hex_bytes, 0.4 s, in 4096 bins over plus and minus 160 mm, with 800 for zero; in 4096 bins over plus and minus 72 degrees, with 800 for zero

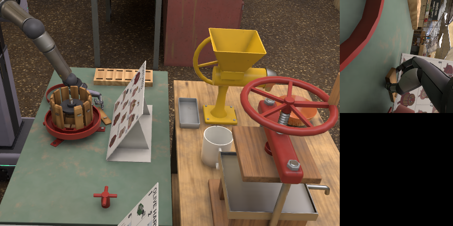R -281 1213 1601, 33 78 -53, 84 0 54, 19, tips 13 16 104, 13 59 105, 5 37 55, -9 35 49. Base. Camera 1225, 4 60 80, 100 -6 0

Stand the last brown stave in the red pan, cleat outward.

9868A76BA86D8F18A9F1880080080080080080080080080F80080080F800800800
